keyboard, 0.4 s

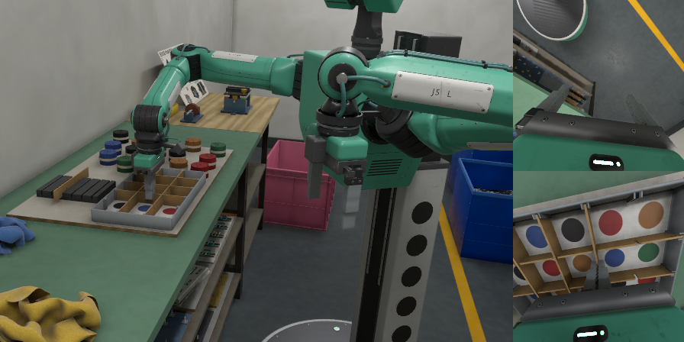R -258 550 1316, 0 100 0, -15 0 -99, 2. L 133 326 768, 0 100 0, 32 0 -95, 110. Base. Camera 594, 2 34 94, 100 -5 0

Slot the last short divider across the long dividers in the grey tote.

R> a1 r7 z15
